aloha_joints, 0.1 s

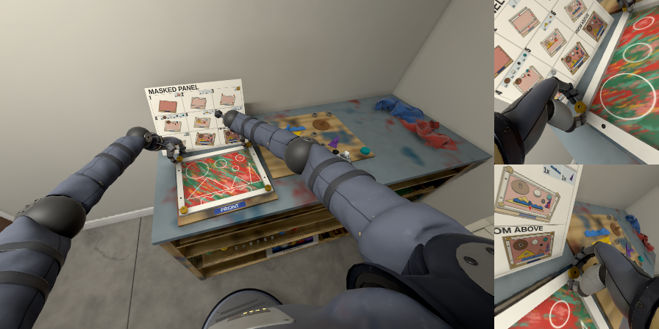R joints 69 7 -73 33 29 -77 90, 733 -212 919, 0 0 -100, 55 -84 0, 30, tips 15 24 124, 23 70 125, 6 69 125, -10 42 57, -22 41 52. L joints 67 15 -71 41 76 -46 -17, 732 110 919, 0 0 -100, -80 60 0, 30, tips 16 -24 124, 24 -69 125, 6 -69 125, -10 -41 57, -22 -41 52. Torso joints 790. Base. Head -17 49. Camera 125 -21 1498, 63 -19 -75, -29 -96 0
[1.167, 0.258, -1.232, 0.714, 1.324, -0.795, -0.304, 0.31, 0.016, -0.024, 0.124, 0.024, -0.069, 0.125, 0.006, -0.069, 0.125, -0.010, -0.041, 0.057, -0.022, -0.041, 0.052, 1.200, 0.123, -1.276, 0.581, 0.505, -1.346, 1.563, 0.32, 0.015, 0.024, 0.124, 0.023, 0.070, 0.125, 0.006, 0.069, 0.125, -0.010, 0.042, 0.057, -0.022, 0.041, 0.052, 0.790, 0.000, 0.000, 0.000, -0.296, 0.855]

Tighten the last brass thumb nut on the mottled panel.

[1.135, 0.276, -1.225, 0.846, 0.986, -0.820, 0.215, 0.35, 0.015, -0.022, 0.124, 0.024, -0.071, 0.125, 0.006, -0.070, 0.125, -0.010, -0.041, 0.063, -0.021, -0.040, 0.056, 1.171, 0.264, -1.301, 0.811, 0.540, -1.254, 1.394, 0.35, 0.015, 0.022, 0.124, 0.023, 0.070, 0.125, 0.006, 0.071, 0.125, -0.010, 0.041, 0.062, -0.021, 0.040, 0.055, 0.790, 0.000, 0.000, 0.000, -0.298, 0.855]
